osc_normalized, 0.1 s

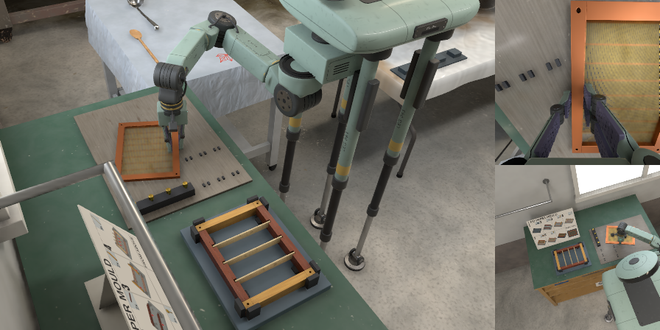R 588 -112 29, 0 0 -100, 93 -38 0, 20. Base. Camera 963 899 990, -38 -60 -70, -86 50 4

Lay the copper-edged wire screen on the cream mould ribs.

[0.000, 0.000, 0.028, 0.000, 0.000, 0.000, 0.99, 0.000, 0.000, 0.000]
